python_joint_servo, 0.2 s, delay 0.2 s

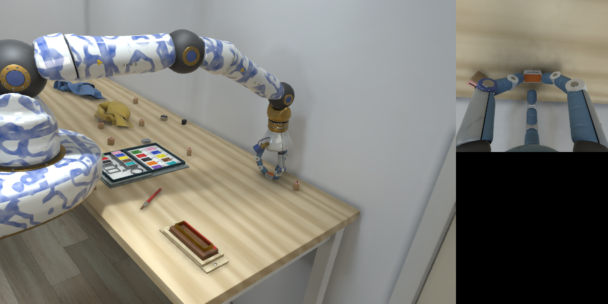R joints 12 76 1 40 2 56 -78, 726 -130 21, 15 1 -99, 42 91 8, 31, tips 0 -24 146, 21 14 147, -19 11 146. Torso joints 572. Base. Camera -121 -761 517, 65 65 -40, 74 -67 12
arm.servo_j([0.215, 1.325, 0.015, 0.702, 0.038, 0.970, -1.368])
arm.gripper.move(0.031)
arm.move_thumb(0.000, -0.024, 0.146)
arm.move_index(0.021, 0.014, 0.147)
arm.move_middle(-0.019, 0.011, 0.146)
torso.move(0.572)
base.move(0.000, 0.000, 0.000)

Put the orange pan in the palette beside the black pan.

arm.servo_j([0.157, 1.100, -0.041, 1.046, 0.071, 0.844, -1.189])
arm.gripper.move(0.028)
arm.move_thumb(0.000, -0.022, 0.146)
arm.move_index(0.019, 0.010, 0.145)
arm.move_middle(-0.019, 0.010, 0.146)
